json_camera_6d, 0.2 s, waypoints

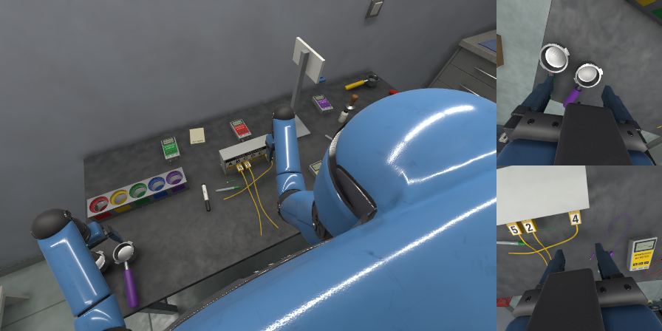R 120 -45 940, 0 57 82, 90 -35 25, 60. L -468 269 712, 0 57 82, 78 -51 36, 94. Base. Camera 880, 0 -57 -82
{"right": {"position": [0.120, -0.045, 0.940], "rotation": [-0.428, -0.740, 0.518, 0.904, -0.350, 0.246], "gripper": 0.060}, "left": {"position": [-0.468, 0.269, 0.712], "rotation": [-0.625, -0.639, 0.448, 0.781, -0.511, 0.359], "gripper": 0.094}, "base": [0.000, 0.000, 0.000]}

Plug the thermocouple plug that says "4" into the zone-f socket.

{"done": true}
